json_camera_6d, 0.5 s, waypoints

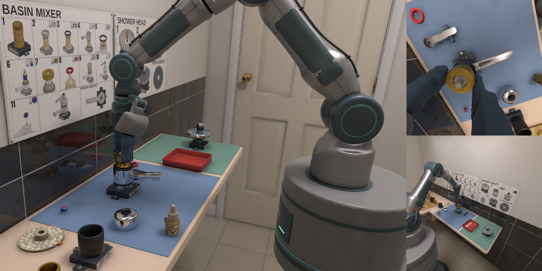R -216 59 939, -7 95 30, 54 29 -79, 51. Base. Camera 472, 7 -95 -30
{"arm": {"position": [-0.216, 0.059, 0.939], "rotation": [0.838, -0.102, 0.537, 0.541, 0.287, -0.790], "gripper": 0.051}, "base": [0.000, 0.000, 0.000]}

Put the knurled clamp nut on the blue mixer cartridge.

{"arm": {"position": [-0.216, 0.070, 0.943], "rotation": [0.837, -0.101, 0.537, 0.541, 0.288, -0.790], "gripper": 0.045}, "base": [0.000, 0.000, 0.000]}
